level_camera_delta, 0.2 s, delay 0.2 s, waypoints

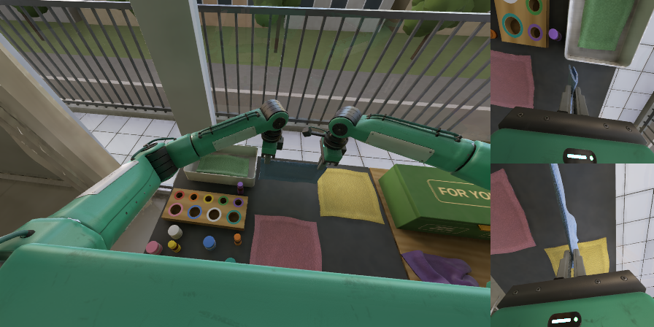R 286 546 412, -1 100 0, 17 0 99, 6. L 86 547 442, 1 100 -2, 17 1 98, 6. Base. Head 5 52. Camera 723, 0 79 61, 100 0 0

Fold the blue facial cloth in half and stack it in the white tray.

R489459508500502500501 L488459506500499500501 B500500500 E503500
